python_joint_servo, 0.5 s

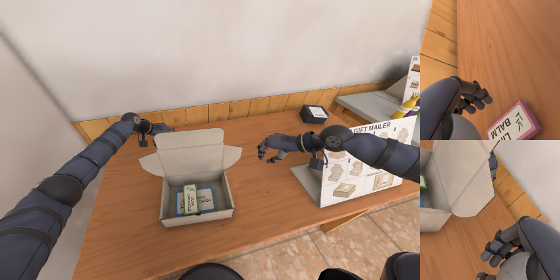R joints 62 85 -72 121 97 -35 -20, 459 -270 933, 14 15 -98, 65 73 20, 14, tips 15 32 125, 21 61 126, 4 61 126, -12 62 122, -27 63 109. L joints 62 22 -57 52 79 -57 -61, 711 142 828, 24 8 -97, -31 95 0, 75, tips 15 -2 124, 21 -92 125, 4 -92 125, -12 -92 122, -28 -93 108. Torso joints 664. Base. Head -8 44. Camera 131 -11 1379, 71 -10 -70, -14 -99 0
right.servo_j([1.075, 1.477, -1.257, 2.113, 1.700, -0.614, -0.352])
right.gripper.move(0.014)
right.move_thumb(0.015, 0.032, 0.125)
right.move_index(0.021, 0.061, 0.126)
right.move_middle(0.004, 0.061, 0.126)
right.move_ring(-0.012, 0.062, 0.122)
right.move_little(-0.027, 0.063, 0.109)
left.servo_j([1.089, 0.384, -0.987, 0.912, 1.384, -1.002, -1.070])
left.gripper.move(0.075)
left.move_thumb(0.015, -0.002, 0.124)
left.move_index(0.021, -0.092, 0.125)
left.move_middle(0.004, -0.092, 0.125)
left.move_ring(-0.012, -0.092, 0.122)
left.move_little(-0.028, -0.093, 0.108)
torso.move(0.664)
base.move(0.000, 0.000, 0.000)
head.move(-0.138, 0.768)

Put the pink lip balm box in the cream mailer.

right.move_middle(0.004, 0.060, 0.125)
left.servo_j([1.051, 0.350, -0.977, 0.839, 1.387, -0.954, -1.139])
left.gripper.move(0.074)
left.move_index(0.021, -0.091, 0.125)
left.move_middle(0.004, -0.091, 0.125)
